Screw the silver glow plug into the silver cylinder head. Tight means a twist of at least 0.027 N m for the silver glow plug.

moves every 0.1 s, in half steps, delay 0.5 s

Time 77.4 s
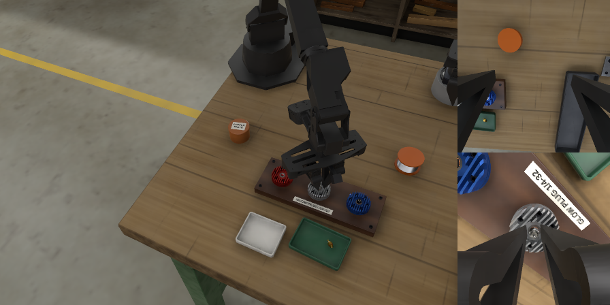C552 R531668358501600501406501466016 L591626361502600500588498453066

R503482489494456500500
R503482489493412498500
R503482489493378498500
R503484489493368498500
R503484489493368498500
R503484489494366500500
R502484490494366500500
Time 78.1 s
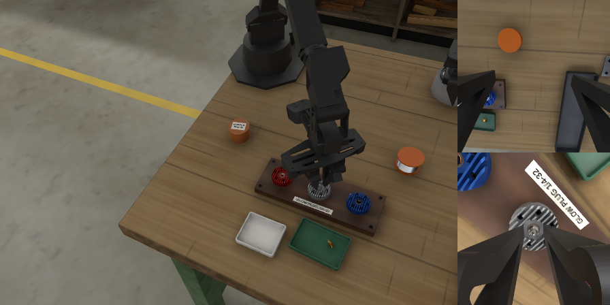C552 R531667358501600501411501454017 L591626361502600500588498453066

R502484490494366500500
R502484490494366500500
R502484490494366500500
R502484490494364500500
R502484490494364500500
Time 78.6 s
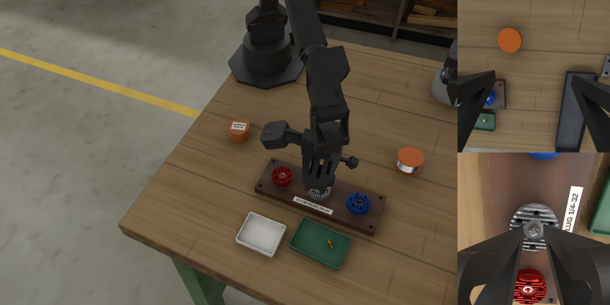C552 R531667358501600501488501401017 L591626361502600500588498453066

R502484490494364500500
R502484490494366500500
R503484492494366500500
R503482492494366500500
R503484492494364500500
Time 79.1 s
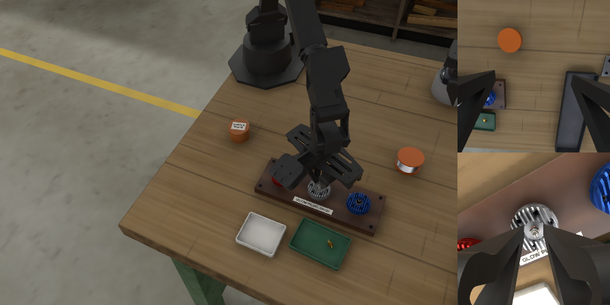C552 R531667358500600501577500437017 L591626361502600500588498453066

R503484492494364500500
R503484492494364500500
R503484492493366498500
R503484492493364498500
R503484492493366498500
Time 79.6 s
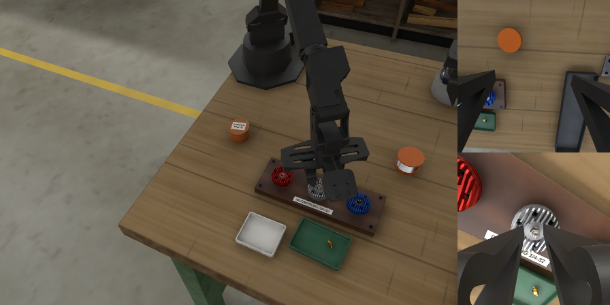C552 R531667357500600501595499531017 L591626361502600500588498453066

R503484492494366500500
R503482492494366500500
R502482493494366500500
R502482493496372498500
R502482493496410498500
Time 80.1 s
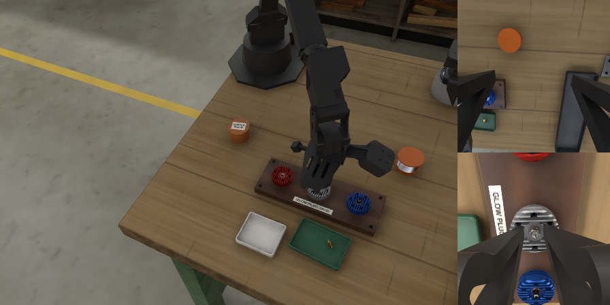C552 R531667357500600501524499597017 L591626361502600500588498453066

hold
hold
R502484490
hold
R503486489
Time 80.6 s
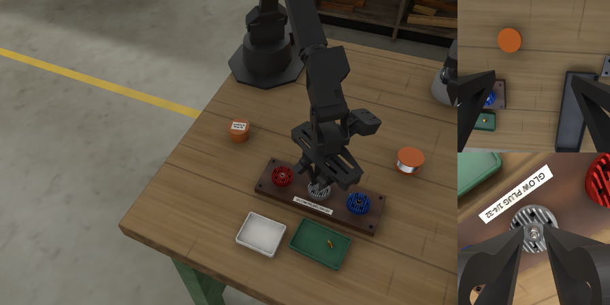C552 R531667357501600501433500574017 L591626361502600500588498453066

R503488486494500500483
hold
hold
hold
hold
R503488489
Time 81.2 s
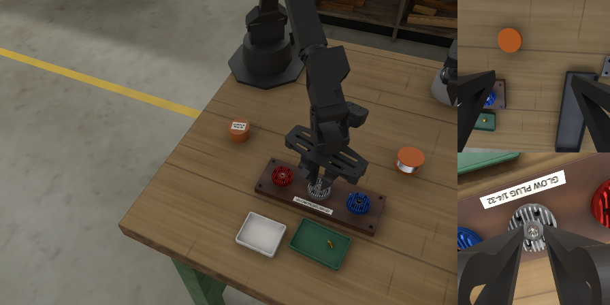C552 R531667358501600501425500566014 L591626361502600500588498453066

R502488490496508498500
R502488490496544498500
R502488490496588498500
R502488490496620498500
R503488492496632498500
R502488490496634498500
R502488490496634498500
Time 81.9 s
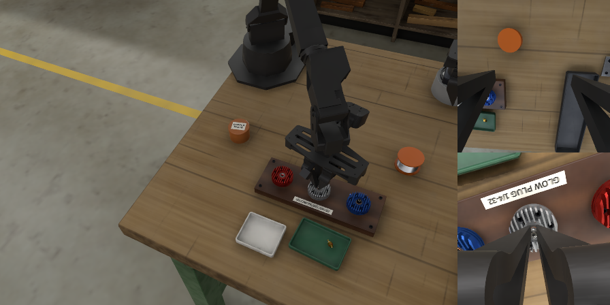C552 R531667357501600501426500567005 L591626361502600500588498453066

R502488490496636498500
R502488490496636498500
R502488490496636498500
R502488490496634498500
R502488490496634498500
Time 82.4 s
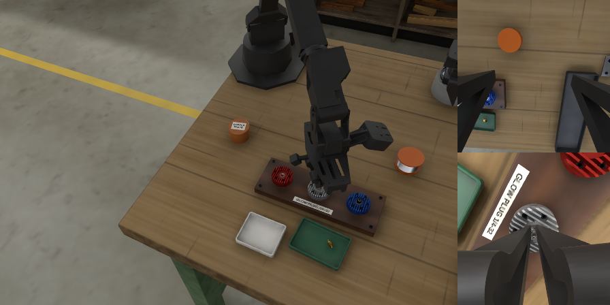C552 R531667357501600501505499600005 L591626361502600500588498453066

R502486490497634500500
R502486490497636500500
R502486490497636500500
R502486490497634500500
R502486490497634500500
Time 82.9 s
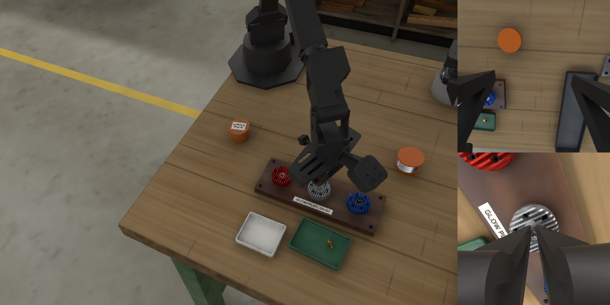C552 R531667357501600501587499549005 L591626361502600500588498453066

R502486490497634500500
R502486490497634500500
R502486490496634498500
R502486490496634498500
R502486490496636498500
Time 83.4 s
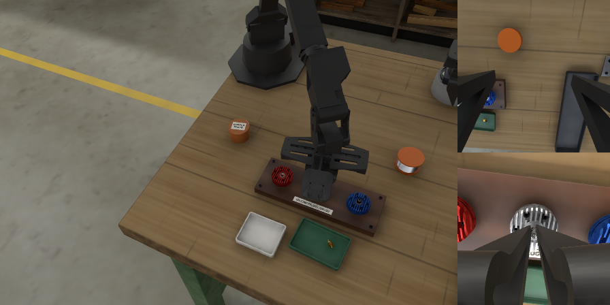C552 R531667357500600501588500452005 L591626361502600500588498453066

R502486490496636498500
R500486492496636498500
R500486492496634498500
R500486492496634498500
R500486492496628498500
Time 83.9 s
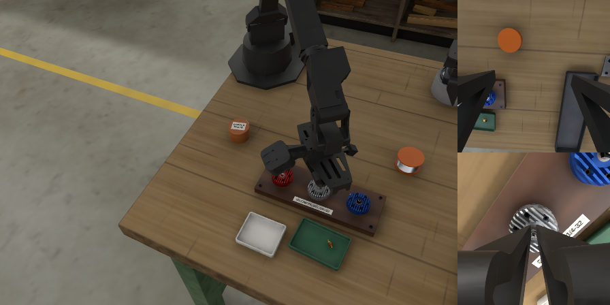C552 R531667357500600501508501400005 L591626361502600500588498453066

R500486492496592498500
hold
hold
hold
R500484492
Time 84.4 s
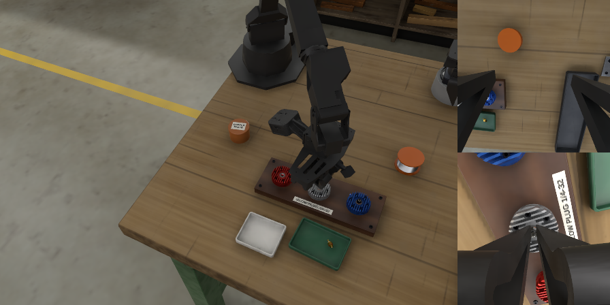C552 R531668357501600501420501440005 L591626361502600500588498453066

R500482492496500498512
hold
hold
hold
R502482490494492500500
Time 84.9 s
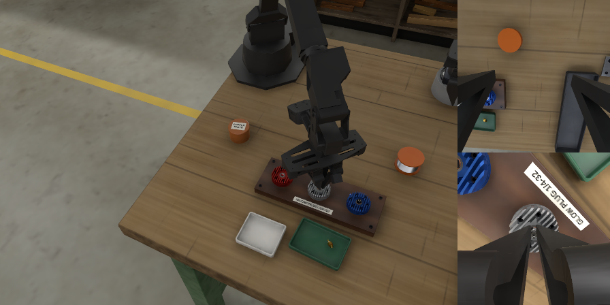C552 R531668357501600501406501466005 L591626361502600500588498453066

R502482490494454500500
R502482490493410498500
R502482490493376498500
R502482490493366498500
R502482490493364498500
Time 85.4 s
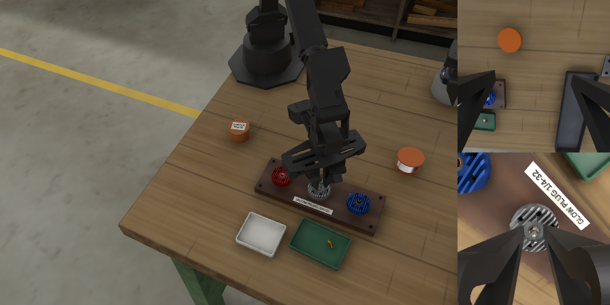C552 R531668357501600502406501465017 L591626361502600500588498453066

R502482490494364500500
R502482490494364500500
R502482490494364500500
R502482490494364500500
R502482490493362498500
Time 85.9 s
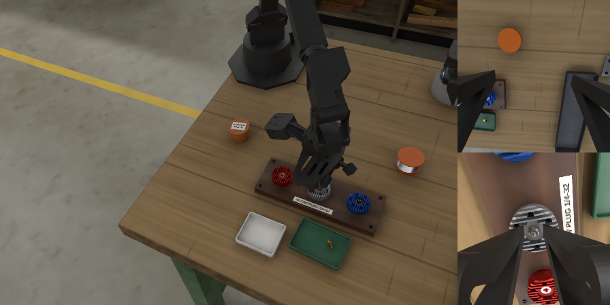C552 R531668357501600501452502412017 L591626361502600500588498453066

R502482490493364498500
R502482490493362498500
R503482492494364500500
R503482492494364500500
R503482492494364500500
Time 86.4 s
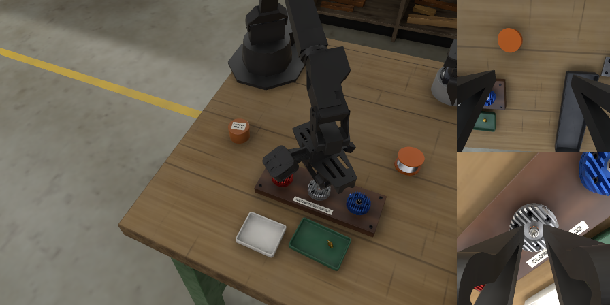C552 R531667357500600501558501419017 L591626361502600500588498453066

R503482492494362500500
R503482492494364500500
R503482492493362498500
R503482492493364498500
R503482492493364498500
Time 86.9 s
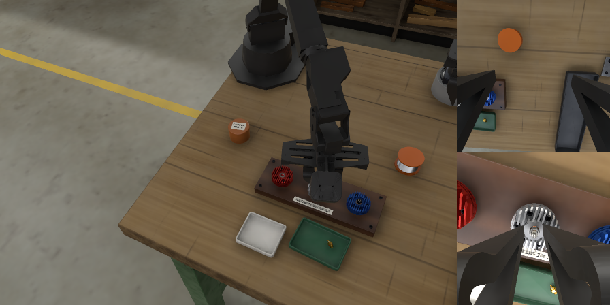C552 R531667357500600501600500507017 L591626361502600500588498453066

R502482493494364500500
R502482493494364500500
R502482493494364500500
R502482493494362500500
R502482493494362500500
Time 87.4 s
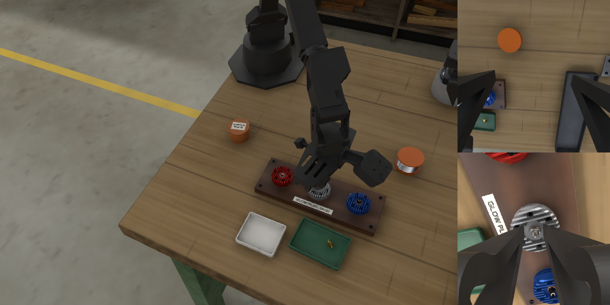C552 R531667357500600501546499589017 L591626361502600500588498453066

R502482493496364498500
R502482493496364498500
R502482493496370498500
R503482492493408498500
R502482490493452498500
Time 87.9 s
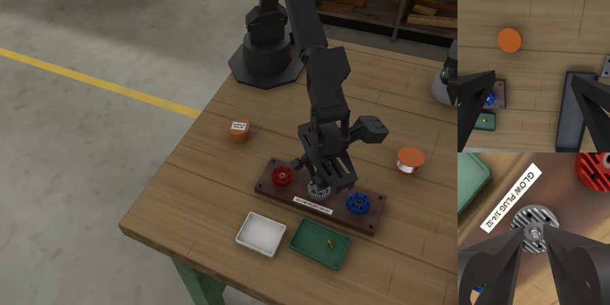C552 R531667357500600501448499585017 L591626361502600500588498453066

hold
hold
R502490496496500498500
R501498499499500499483
R503498500
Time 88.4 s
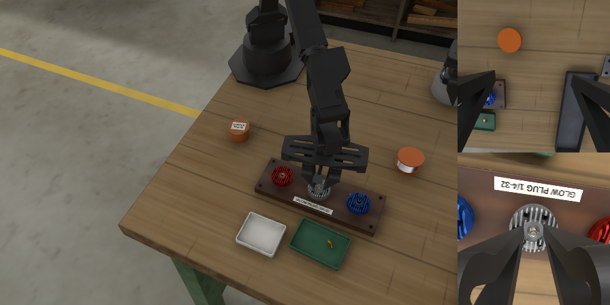C552 R531667357500600501402500522017 L591626361502600500588498453066

hold
hold
hold
R503494497497500500500
R503490494496508498500
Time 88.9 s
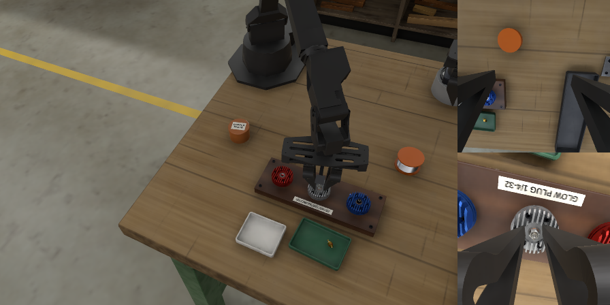C552 R531668357501600501402500521006 L591626361502600500588498453066

R502488493496544498500
R502488493496586498500
R502488493496618498500
R503488494496628498500
R505488493496630498500
R505488493496630498500
R503488492496630498500
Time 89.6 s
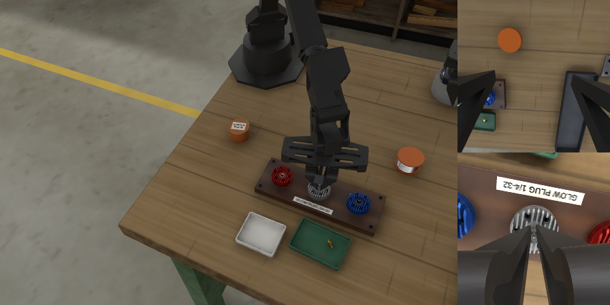C552 R531668357501600501404500527005 L591626361502600500588498453066

R503488492496630498500
R503488492496630498500
R503488492496630498500
R505488490494630500500
R505488490494630500500
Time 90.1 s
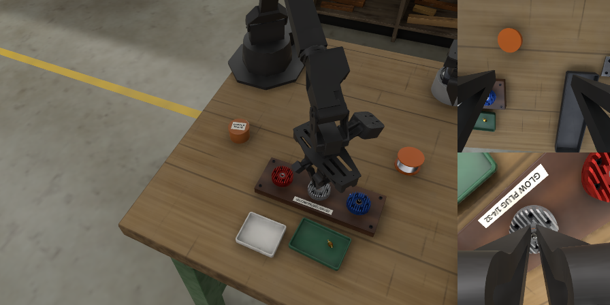C552 R531668357501600501472499596005 L591626361502600500588498453066

R505488490494630500500
R503488489494630500500
R503488489494630500500
R503486489494630500500
R503488489494630500500
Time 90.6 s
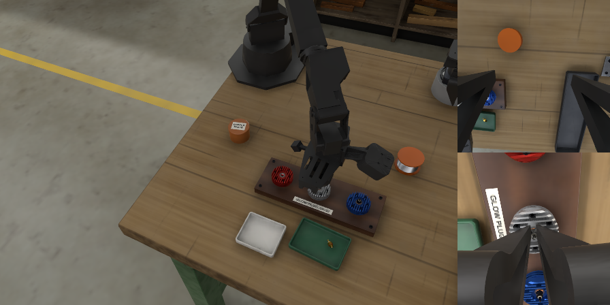C552 R531668358501600502564499577005 L591626361502600500588498453066

R500488489494630500500
R500488489494630500500
R500488489496630498500
R500488489496630498500
R499488490496632498500
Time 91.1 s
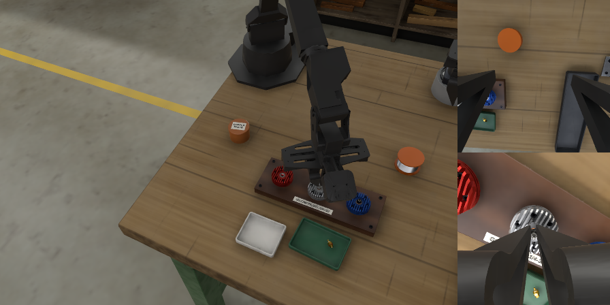C552 R531668358500600502599500490005 L591626361502600500588498453066

R499488490496632498500
R499486490497632500500
R499486490497632500500
R500486492497632500500
R500486492497630500500
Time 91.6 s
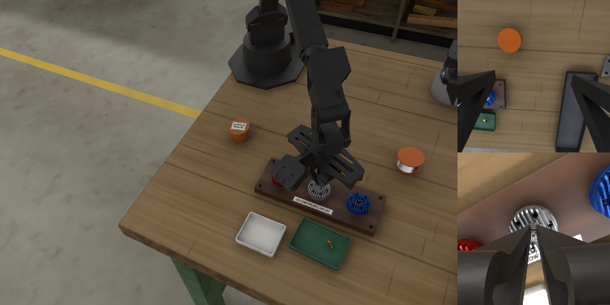C552 R531668358500600501548501412005 L591626361502600500588498453066

R499486493497624500500
R499486493496588498500
R500486492496548498500
hold
hold
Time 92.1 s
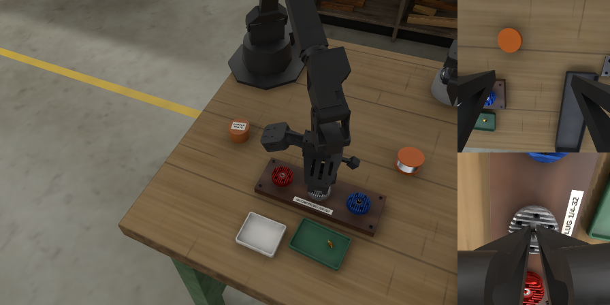C552 R531668357501600501454501411005 L591626361502600500588498453066

R502486493496502498510
R502484493496500498508
hold
R502482493
R499472490
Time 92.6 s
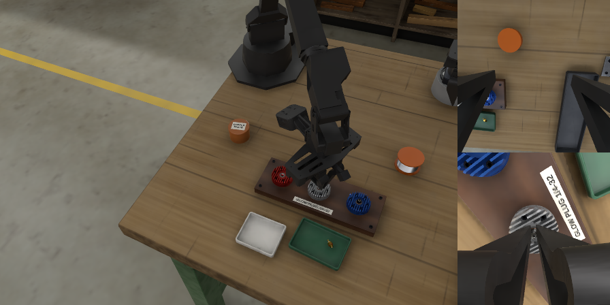C552 R531668357501600501418501442004 L591626361502600500588498453066

R498462489493500498506
R498458486
R498458486490500498500
hold
hold
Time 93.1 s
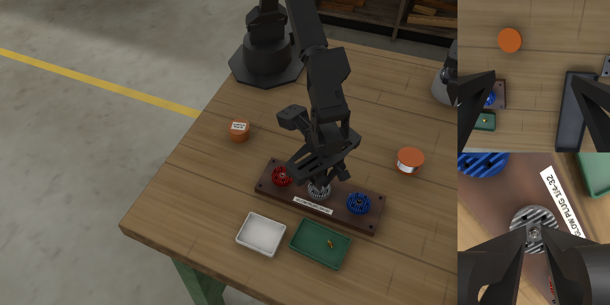C552 R531668357501600501418501442012 L591626361502600500588498453066

hold
hold
hold
hold
R502458487
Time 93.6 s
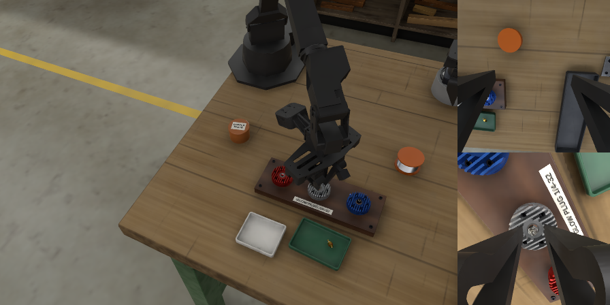C552 R531667357501600502419501442018 L591626361502600500588498453066

R500448489492500497505
R499430493
R497414500492500497512
R495398513492500500500
R492390527494500500513
R492388532
R492392535493500498506
R493406525
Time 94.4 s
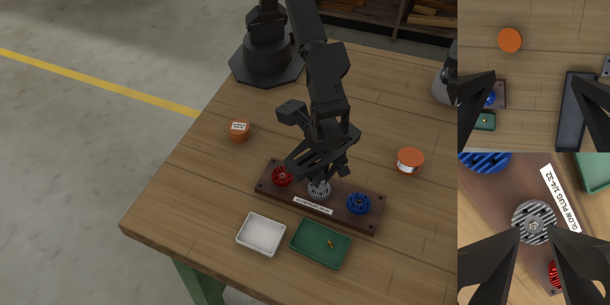C552 R531663358501600502419502442032 L591626361502600500588498453066

R494420517490500498500
R497442508
hold
hold
hold
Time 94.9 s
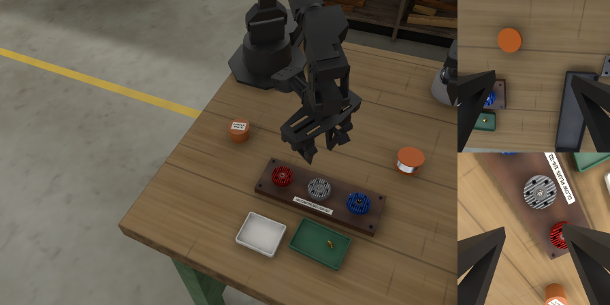C552 R529647364501600502419502442050 L591626361502600500588498453066

R499470496
hold
hold
hold
hold
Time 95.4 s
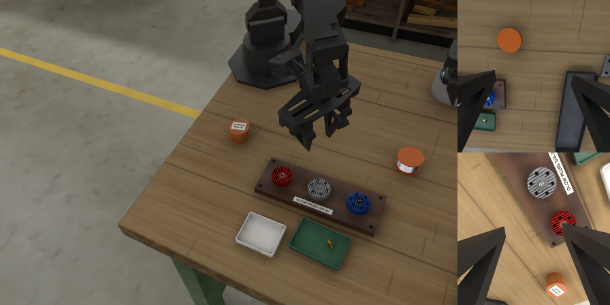C552 R529643366501600502419502442050 L591626361502600500588498453066

hold
hold
hold
hold
hold
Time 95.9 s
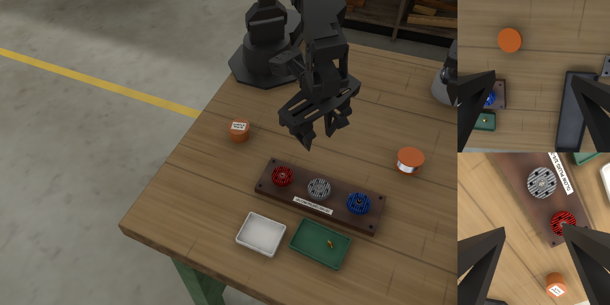C552 R529643366501600502419502442050 L591626361502600500588498453066

hold
hold
hold
hold
hold
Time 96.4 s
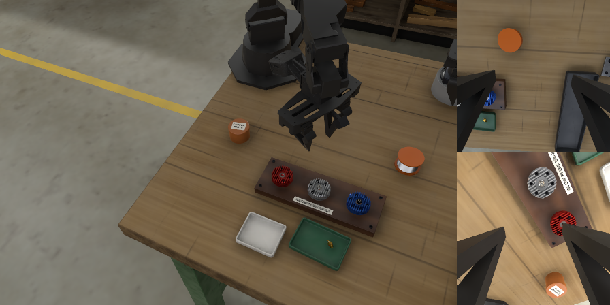C552 R529643366501600502419502442050 L591626361502600500588498453066

done
